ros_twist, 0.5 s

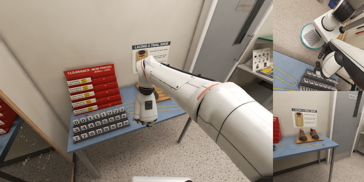R 421 124 268, 47 20 -86, -84 -19 -51, 4, tips 25 48 154, 25 85 157, 9 62 105, -14 57 94, -30 55 85. Base. Camera 26 158 757, 78 1 -63, 2 -100 0

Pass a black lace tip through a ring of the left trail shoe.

twist: {linear: {x: 0.000, y: 0.000, z: 0.000}, angular: {x: 0.00, y: 0.00, z: 0.00}}
gripper: {position: 0.004}
thumb: {thumb_x: 0.000, thumb_y: 0.000, thumb_z: 0.000}
index: {index_x: 0.002, index_y: 0.001, index_z: 0.001}
middle: {middle_x: 0.000, middle_y: 0.000, middle_z: 0.000}
ring: {ring_x: 0.000, ring_y: 0.000, ring_z: 0.000}
little: {little_x: 0.000, little_y: 0.000, little_z: 0.000}
cmd_vel: {linear: {x: 0.033, y: -0.072}, angular: {z: 0.047}}
